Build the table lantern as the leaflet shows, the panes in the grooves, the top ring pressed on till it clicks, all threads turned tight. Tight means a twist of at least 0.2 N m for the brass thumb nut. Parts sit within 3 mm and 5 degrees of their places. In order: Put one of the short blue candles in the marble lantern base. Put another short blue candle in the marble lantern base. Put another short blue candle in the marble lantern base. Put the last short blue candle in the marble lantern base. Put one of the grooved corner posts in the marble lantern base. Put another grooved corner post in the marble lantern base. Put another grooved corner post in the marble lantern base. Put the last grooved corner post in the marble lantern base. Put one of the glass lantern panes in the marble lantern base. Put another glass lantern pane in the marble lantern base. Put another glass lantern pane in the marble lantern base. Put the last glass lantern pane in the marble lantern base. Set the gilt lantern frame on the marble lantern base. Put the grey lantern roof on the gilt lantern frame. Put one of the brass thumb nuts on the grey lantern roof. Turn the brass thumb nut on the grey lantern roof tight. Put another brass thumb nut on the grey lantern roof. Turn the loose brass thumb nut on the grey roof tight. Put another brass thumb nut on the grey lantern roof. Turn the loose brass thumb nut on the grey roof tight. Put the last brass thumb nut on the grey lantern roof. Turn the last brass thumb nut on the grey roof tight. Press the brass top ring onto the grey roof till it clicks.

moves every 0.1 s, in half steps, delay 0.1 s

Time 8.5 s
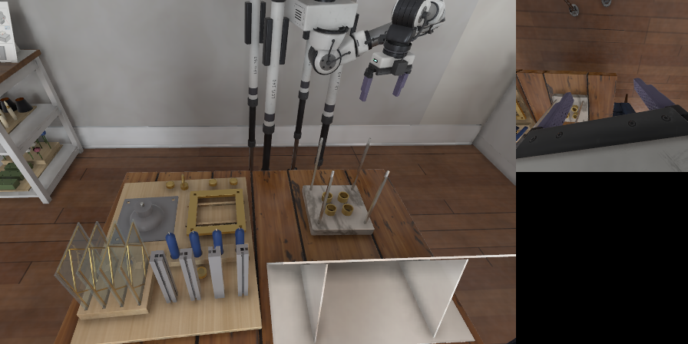C542 R592602450499600500595501531110e646561522

hold
R500496500
R500486500e500486500
R500472500e500470500
R500458500e500458500
R500448500e499454498
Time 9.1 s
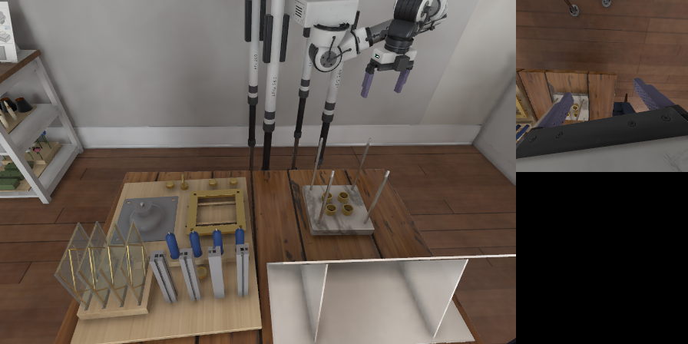C542 R592598450499600500595501531110e646558522

R500446500e499452498
R500450500e500452500
R500454500e500454500
R500456500e500456500
R500456500e500456500
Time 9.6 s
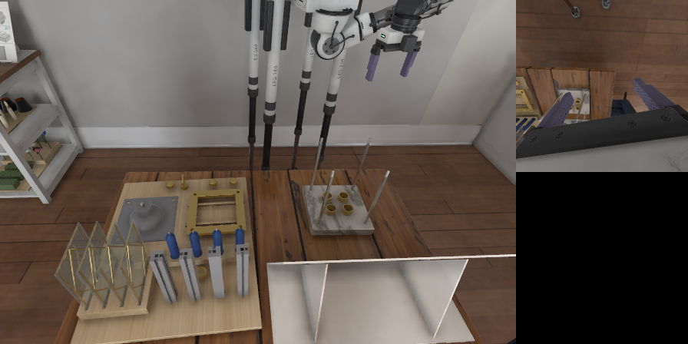C542 R592585450499600500595501531110e645546522

R500456500e500454500
R500454500e500454500
R500456500e500456500
R500458500e500458500
R500460500e500458500
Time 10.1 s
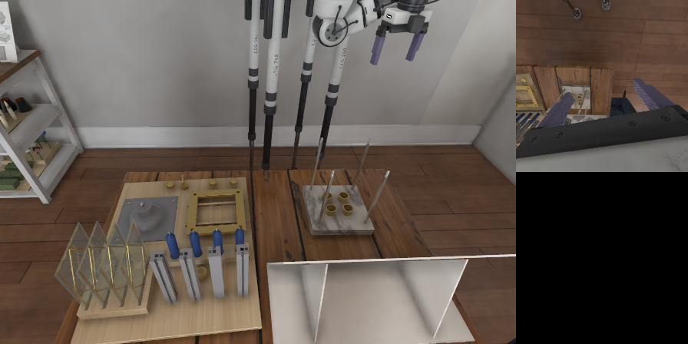C542 R592573450499600500595501531110e645535522

R500466500e501460502
R500478500e503470501
hold
hold
hold
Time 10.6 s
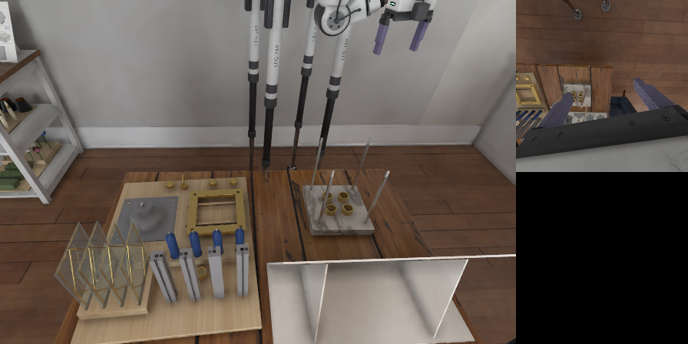C542 R592568450499600500595501531110e646526522

hold
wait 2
B500499500
B501496499
B501492497
B502487496
